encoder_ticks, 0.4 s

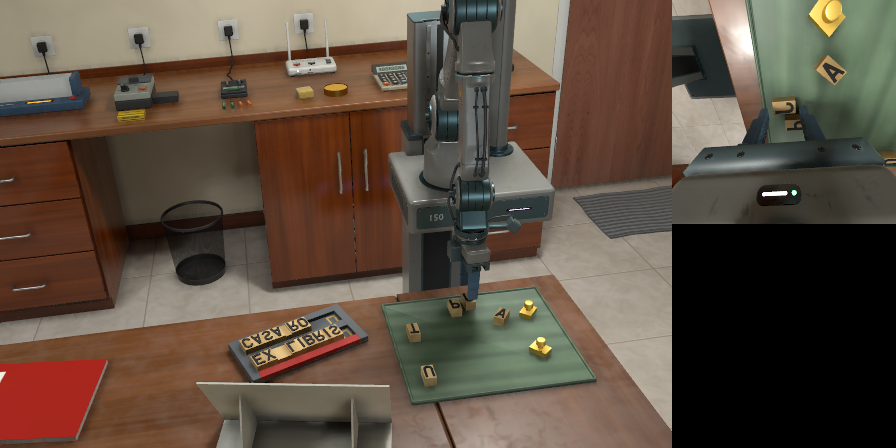R joints 8 32 0 138 -1 10 -99, 385 -46 54, 0 0 -100, 100 4 0, 44. Torso joints 524. Base. Camera 1617 -417 928, -87 7 -49, 11 99 -5
2144,2414,2052,3622,2031,2157,920,44,524,0,0,2048

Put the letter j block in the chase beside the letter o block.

2140,2460,2051,3615,2027,2118,925,44,524,0,0,2048
